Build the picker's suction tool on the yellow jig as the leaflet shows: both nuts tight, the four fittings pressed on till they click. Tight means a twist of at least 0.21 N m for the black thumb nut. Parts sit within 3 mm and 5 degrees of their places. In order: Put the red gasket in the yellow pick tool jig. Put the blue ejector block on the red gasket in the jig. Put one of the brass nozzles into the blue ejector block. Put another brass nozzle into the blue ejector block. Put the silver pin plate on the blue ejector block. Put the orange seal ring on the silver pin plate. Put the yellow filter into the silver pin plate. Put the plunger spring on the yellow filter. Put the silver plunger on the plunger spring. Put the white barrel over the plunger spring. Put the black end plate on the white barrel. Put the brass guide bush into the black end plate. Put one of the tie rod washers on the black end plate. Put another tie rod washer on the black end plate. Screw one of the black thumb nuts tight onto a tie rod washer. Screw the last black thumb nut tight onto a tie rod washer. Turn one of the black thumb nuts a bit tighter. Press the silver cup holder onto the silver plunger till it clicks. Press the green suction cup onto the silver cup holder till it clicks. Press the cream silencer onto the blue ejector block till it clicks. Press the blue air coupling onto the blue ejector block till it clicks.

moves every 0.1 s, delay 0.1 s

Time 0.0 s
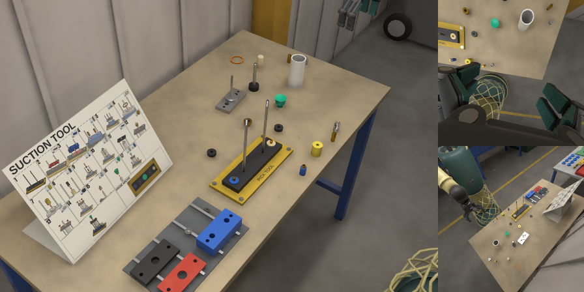C544 R601680571501600499570500572112e685547528

hold
B501500504
B503500514
R499500500 B506500526
R497500499 B509500539
B512501551
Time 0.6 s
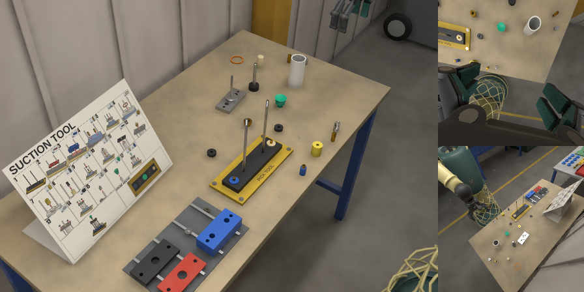C544 R589680565500600499564500577112e675547529

B514501561
B516501567
R499500499 B516501571
B517501574
R500500498 B518501574
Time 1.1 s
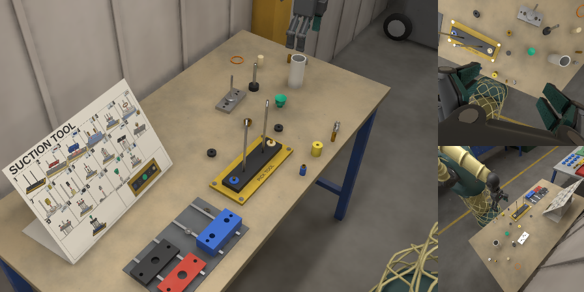C544 R550680537501600499542500591112e643547525

B517501570
B515501566
R501499500 B513501558
B511501547
R501499501 B509501535
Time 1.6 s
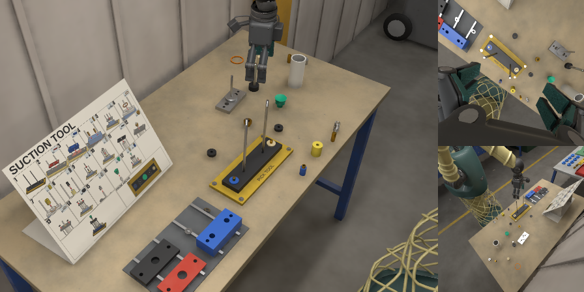C544 R521680505501600500520500598112e615547514

B506500522
R502499501 B502500509
R502499502
hold
R500500500
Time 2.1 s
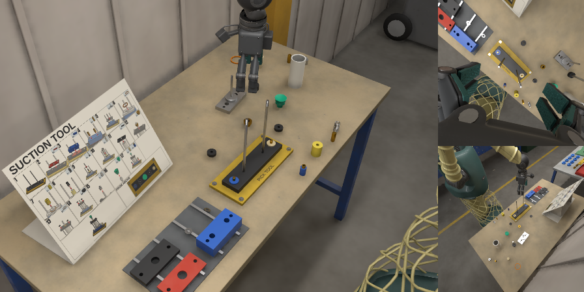C544 R518680500501600500516500599112e611547512

hold
hold
hold
hold
hold
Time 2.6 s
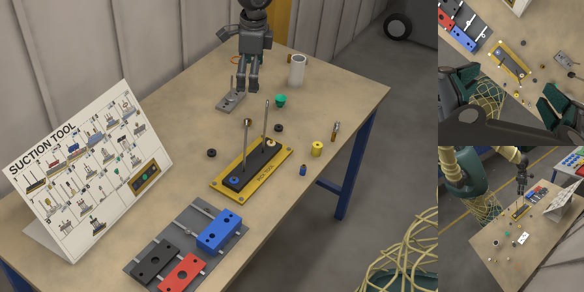C544 R518680500501600500517500599112e611547512

R496506491500497500460
R492513481500494500460
R486522470500490500460
R483527462500488500460
R483529459500487500500
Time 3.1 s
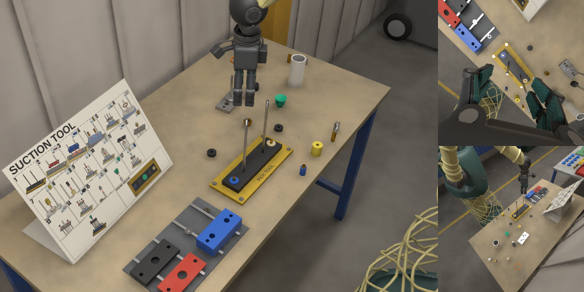C544 R512689488501600500503500600071e601552507

R482529459500486501500
R482529459500486501500
R482529459500486501500
R482529459500487500500
R482529459500487500500
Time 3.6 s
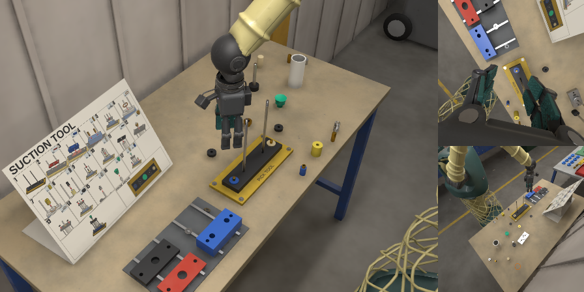C544 R503704466501600501477500597063e584564496

R482529458499486501500
R482529459499486501500e474528484
R482529459500486501500e474530482
R482529460500486501500
R482529459500487501500
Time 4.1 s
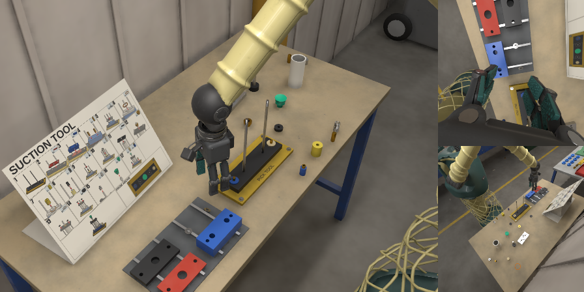C544 R493720443501600501452500588063e569580485

R482529459499487501500
R483529459499486501500
R482529460500486501500
R482529459500486501500e481540479
R483529459500487501500e479544490
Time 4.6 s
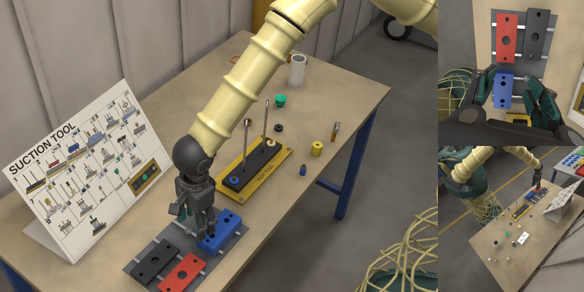C544 R483736421501600501432500573063e558601473

R484530464500488501500e480546492
R486529471499490501500e482545496
R491524480499493501500e488534499
R496517491
R499508497500499501500
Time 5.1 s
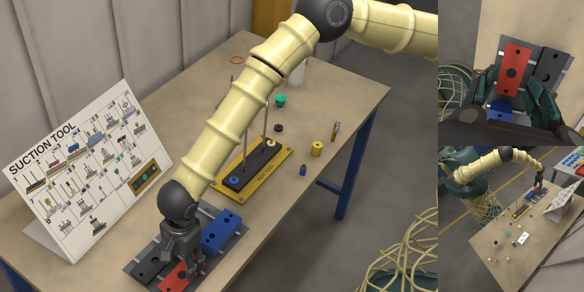C544 R477750407500600500421500562063e550621471

hold
hold
R500500501
hold
R500500500
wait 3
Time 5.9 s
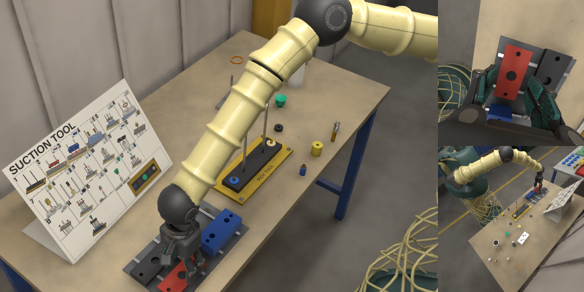C544 R477751407500600500421500561063e550621470

hold
R502507501
R503515503
R502517502e495513505
R500514501499500500500
hold
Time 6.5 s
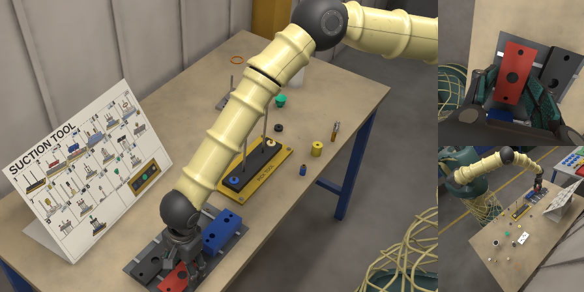C544 R477757408500600500421500561063e548626472

R500502500500500500500
hold
hold
R500501500500500500460
R501501500500500500460
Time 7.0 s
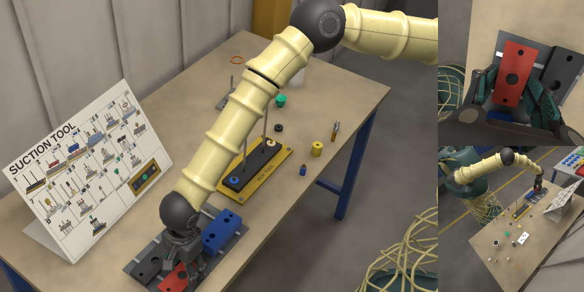C544 R477758408500600500421500561062e548626472

R501500500500500500460
R501501499500500500490
R501501499500500500490
R501501499500500500490
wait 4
R501490500
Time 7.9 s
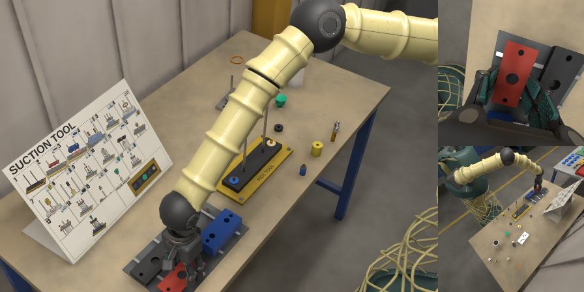C544 R477757408500600500421500562055e548626472

R501478501
R503463506
R506455512e509466518
R509454520
R513459527
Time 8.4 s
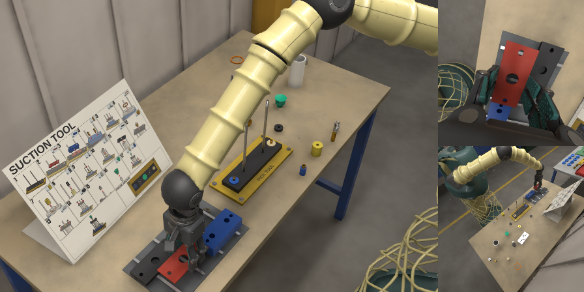C544 R480739413499600500421499561055e553610478

R517464533
R519469536
R520472540
R521474542e517470538
R521476542
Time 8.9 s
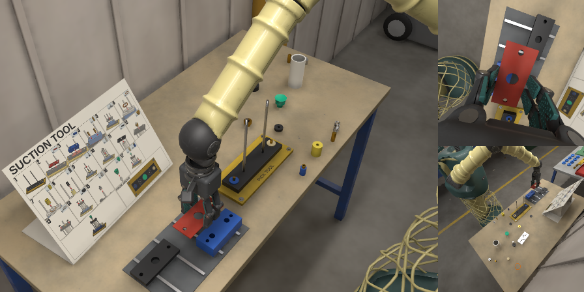C544 R490722433499600500421499561055e562590496

R521476542
R522476541
R522476542
R521476541e525479537
R521476541
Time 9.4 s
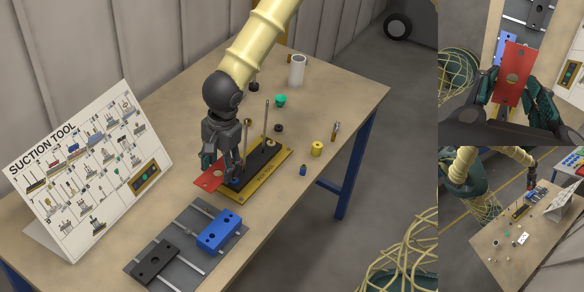C544 R501709455499600500421499561055e575576515

R521476542
R521476542
R521476541
R521477542e531487537
R522480543
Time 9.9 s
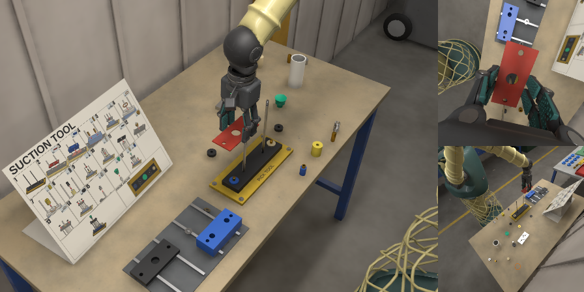C544 R513696477499600500421499561055e592566534

R522486543
R519501537
R515515528
R508520517
R502517507
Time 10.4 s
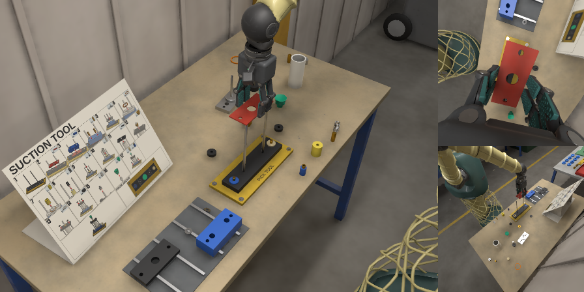C544 R521698495500600500421500561055e601565546

R501509501
hold
hold
hold
hold
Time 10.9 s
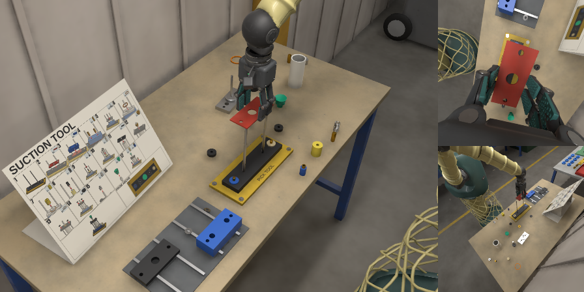C544 R522700495500600500421500561055e600566545

hold
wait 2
R505501506e504502509
R509502513e508502514
R510502515500499500500e509501512
R509502512e507500508
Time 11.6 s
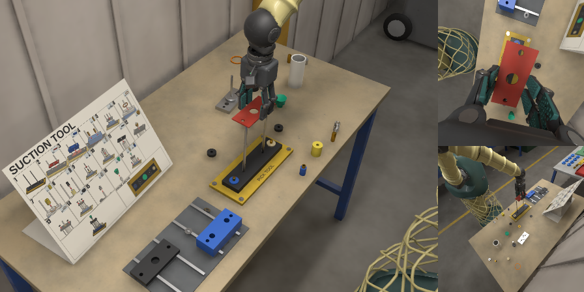C544 R524701499500600500421500561055e603566550

R505501505e503500504
R501500501e501500501
Re499500499
hold
hold
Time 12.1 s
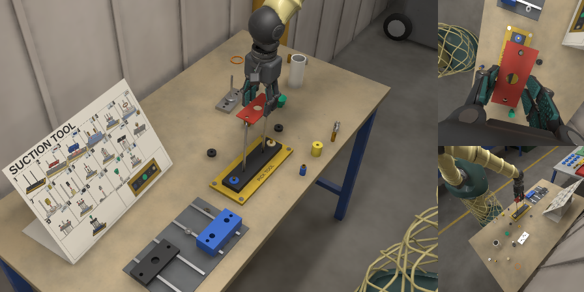C544 R526701501500600500420500561055e603566551

R500502499
R500504500
R500505500
R500505500
R501505500
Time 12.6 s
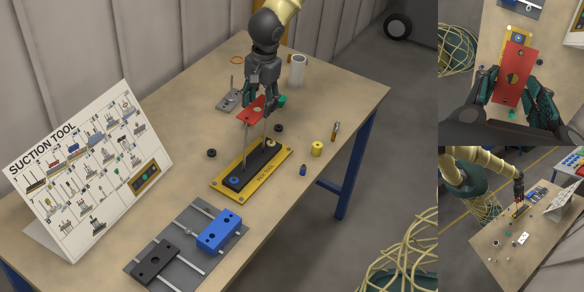C544 R526703501500600500420500561055e602567550

R501505499
R500505499
R500505500
R500505500
R500505500
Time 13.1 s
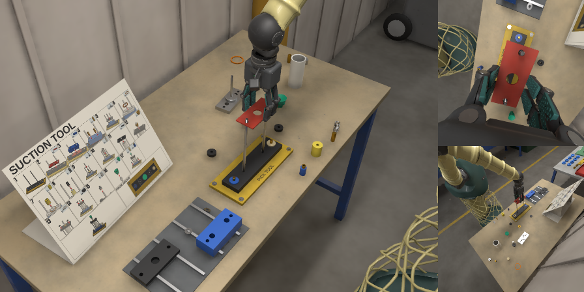C544 R526706501500600500420500560055e601568550

R500505500
R500504500
hold
hold
R500500499
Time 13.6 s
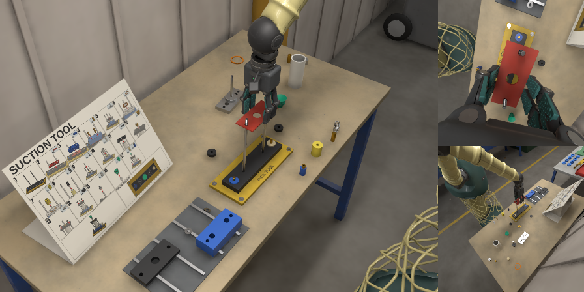C544 R526708501500600500420500561055e600568549

hold
hold
hold
R501510500
R500521500
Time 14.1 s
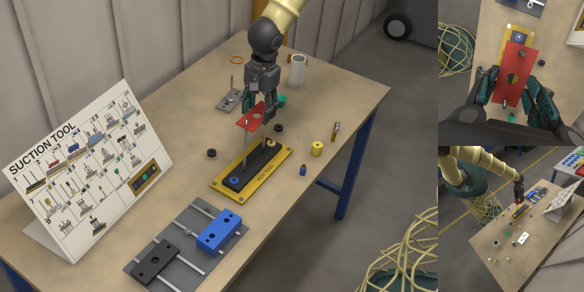C544 R526710501500600500420500561055e598569549

R499528499
R500530499
R501531500e481515495
R500532500
R500532500
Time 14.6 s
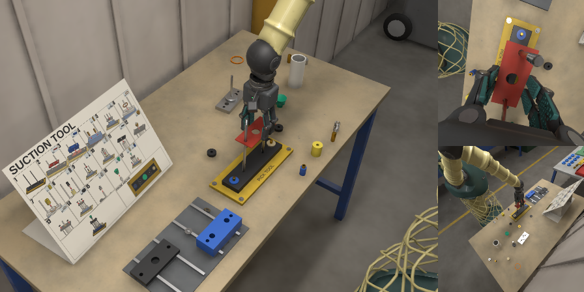C544 R526727501500600500420500561055e588576545

R500532500
R500531499
R500531500
R500531500e481518492
R500531500
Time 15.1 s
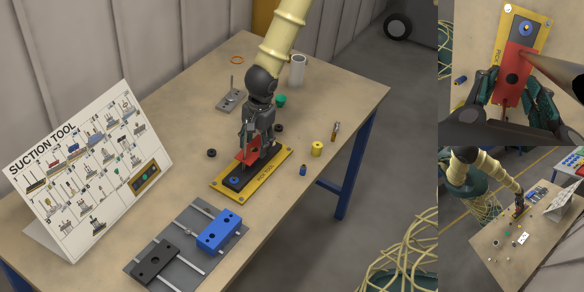C544 R526744501501600500420500561055e577585540

R501525500
R500517499
R500508499
hold
hold
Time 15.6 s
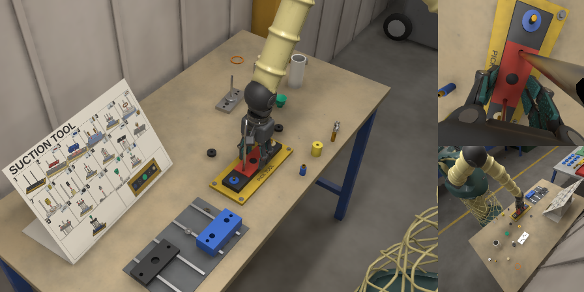C544 R526753501500600500420500561055e572590537

hold
hold
R500500500500500500514
R500500500500500500509
hold
hold
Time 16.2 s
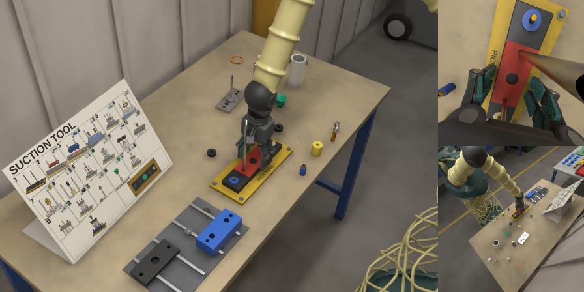C544 R526753501500600500420500561065e572590537

hold
hold
R500487500
R500473500
R501458499e525478516
R501449499
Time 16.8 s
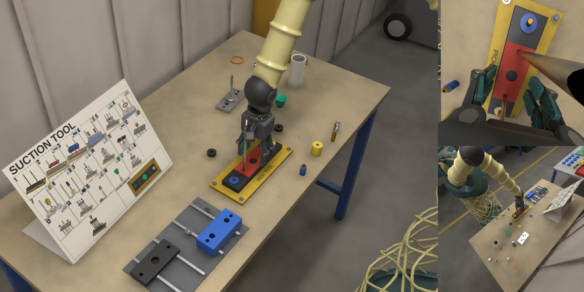C544 R526745501500600500420500561065e579583541

R500446500
R500445499
R500445499e534478516
R500443499e534480516
R500444499e533481513
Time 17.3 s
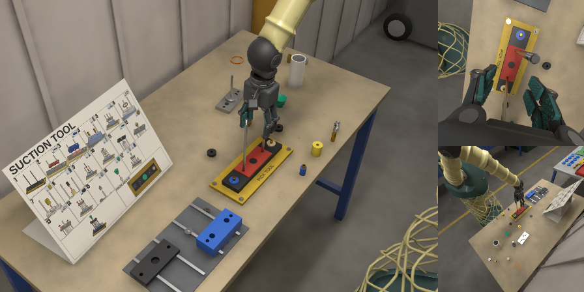C544 R526715501499600500420499560065e597569549

R499447496
R493458482
R486472466
R482494456500500499500
R480511452e468507467
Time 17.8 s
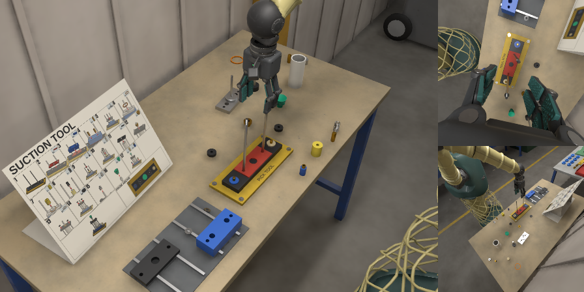C544 R522693491500600500420500561065e601563542

R481520452e464512465
R481522452e465513463
R481522452e467514462
R481522452e469516462
R482525454e470519462
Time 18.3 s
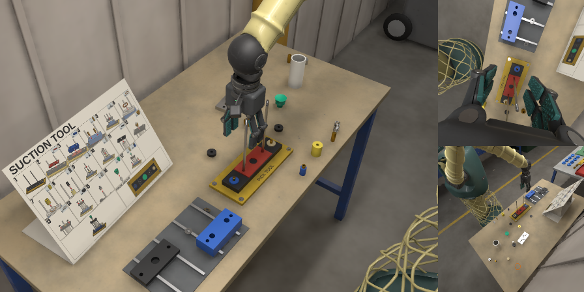C544 R512704465501600500420500561065e582571522

R483528455e471522463
R483533458e471524463
R485538462e472527465
R488544470e474530469
R491549477e475532473
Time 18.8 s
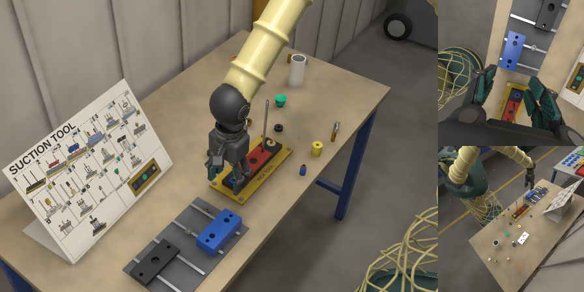C544 R503721443501600500420501561065e567585502

R494550486e478531479
R497547494e482528484
R500536499e488520490
R501523500e492513494
R500510500e496506497
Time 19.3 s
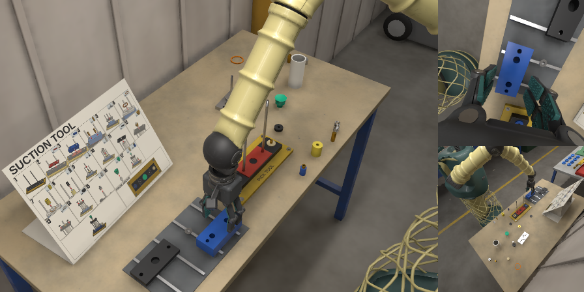C544 R501744438501600500421501561065e558598495

R500504500e499502499
Re500500499
hold
hold
hold
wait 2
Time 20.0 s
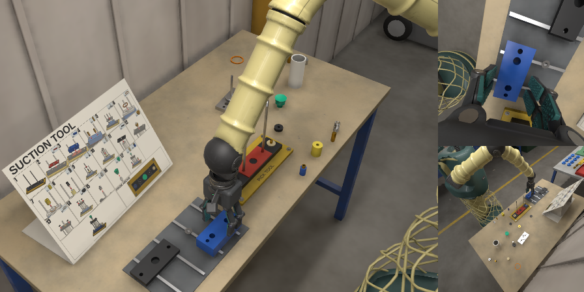C544 R501746438500600500421500561065e558598494

R500509499
R500518499
R500521499
R500517500
R501509501
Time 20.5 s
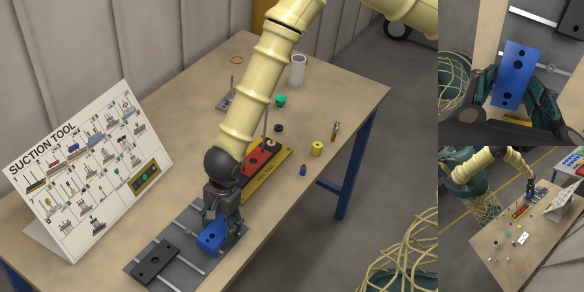C544 R501754437501600500421501561065e555603492

hold
hold
hold
R500500499500500500460
R500500500500500500460
R501500500500500500460
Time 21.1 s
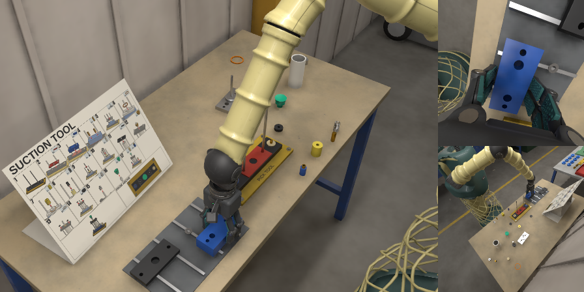C544 R501754438500600500421500561057e555603492

R501500500501500500490
R501500500500500500490
R500500500500500500490
hold
hold
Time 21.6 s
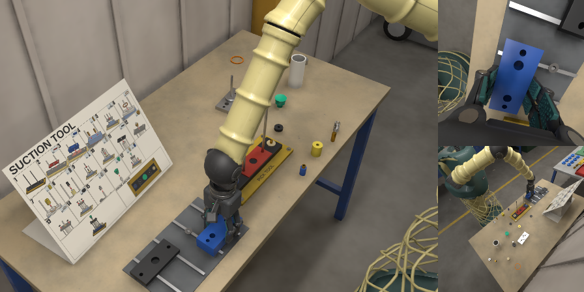C544 R501754438500600500421500561056e555603492

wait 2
R500488500e503494504
R501475500e508485507
R500459500e513475510
R500448500e516471513
R500443499e519469515
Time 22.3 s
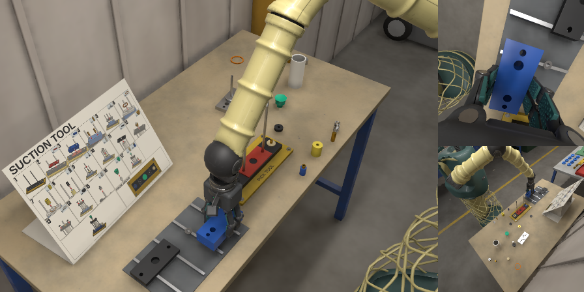C544 R501742438500600500421500561056e560594496

R501445500
R501446501
R501445503
R504448511
R507452521e523476528
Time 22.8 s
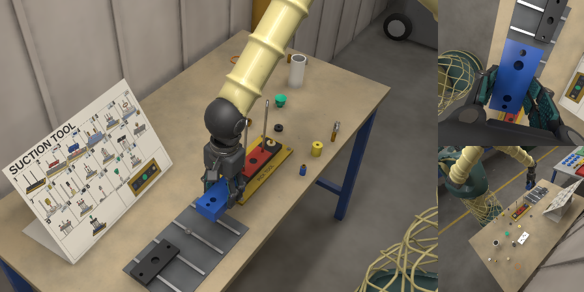C544 R501714439500600500420500561056e572578503

R511459532
R514468540
R516478544
R517484547
R518489550e524490540
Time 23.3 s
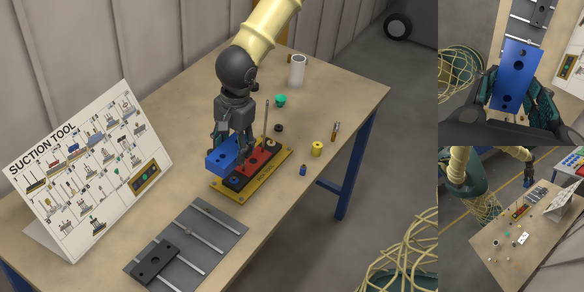C544 R508697458500600500420500561056e585568522

R518492550e524493540
R518493551e525494538
R517493549e526495536
R517496545e524497532
R515501540e520500528
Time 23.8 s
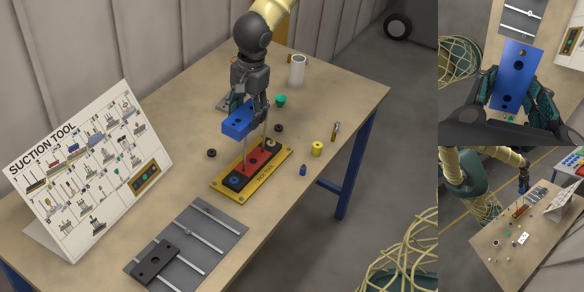C544 R518694485500600500420500561056e599565543

R510505527
R505508515
R502505505
hold
hold
